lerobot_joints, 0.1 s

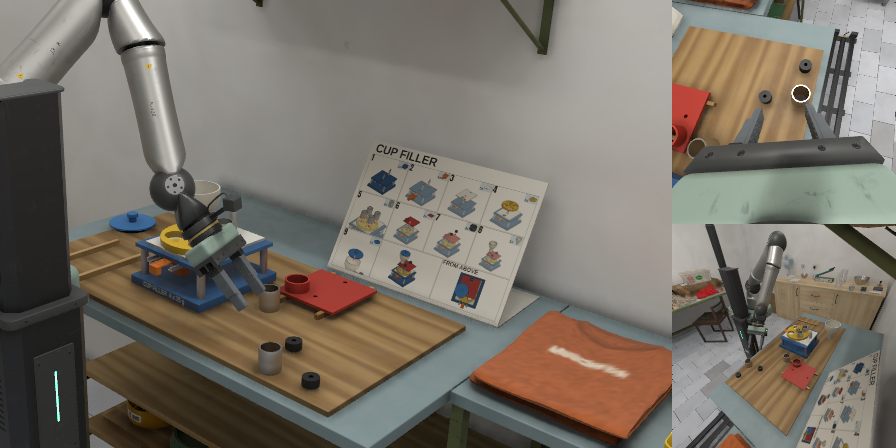R joints 86 43 -44 139 2 -23 -135, -291 -313 926, -62 -22 -75, -34 94 0, 60. Torso joints 595. Base. Camera -1266 688 1590, 58 -73 -35, -77 -64 5
{"j1.pos": 86.4, "j2.pos": 42.7, "j3.pos": -43.6, "j4.pos": 138.9, "j5.pos": 1.9, "j6.pos": -23.3, "j7.pos": -135.3, "grip.pos": 55, "t1.pos": 594.6, "forward.pos": 0.0, "left.pos": 0.0, "turn_left.pos": 0.0}

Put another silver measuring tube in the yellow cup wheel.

{"j1.pos": 92.9, "j2.pos": 45.9, "j3.pos": -41.6, "j4.pos": 136.7, "j5.pos": 0.7, "j6.pos": -25.0, "j7.pos": -133.8, "grip.pos": 55, "t1.pos": 593.8, "forward.pos": -0.2, "left.pos": 0.0, "turn_left.pos": 0.0}
